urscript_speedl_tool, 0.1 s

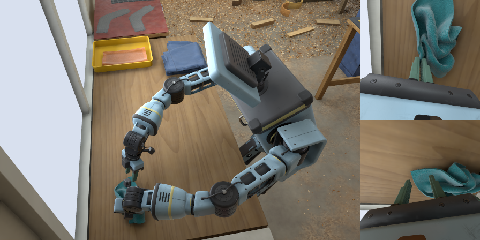R -223 1147 677, -17 97 -19, 61 -5 -79, 44. L -224 1133 497, -31 93 19, 95 30 7, 4. Base. Camera 1198, 0 75 66, 100 0 0

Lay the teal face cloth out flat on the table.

speedl(in_tool([-0.010, -0.031, 0.018, 0.02, 0.00, 0.08]), a=5) # right
rq_move(153) # right
speedl(in_tool([0.000, 0.000, 0.000, 0.00, 0.00, 0.00]), a=5) # left
rq_move(252) # left
set_base([0.000, 0.000, 0.00])
